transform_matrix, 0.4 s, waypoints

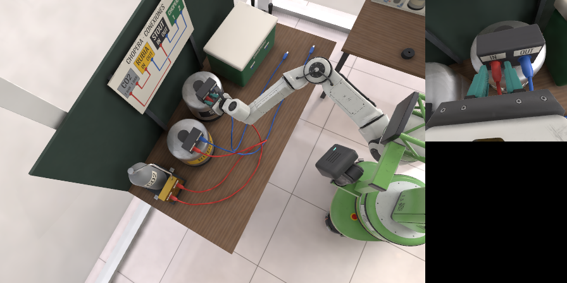R 1073 66 255, 80 -13 -58, -16 -99 0, 33. Base. Camera 627 428 1436, 27 -15 -95, -86 -49 -16
matrix: 0.574 -0.160 0.803 1.073 -0.095 -0.987 -0.128 0.066 0.813 -0.003 -0.582 0.255; gripper: 0.033
base: 0.000 0.000 0.000

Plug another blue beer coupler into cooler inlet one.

matrix: 0.571 -0.177 0.801 1.038 -0.105 -0.984 -0.142 0.067 0.814 -0.003 -0.581 0.289; gripper: 0.038
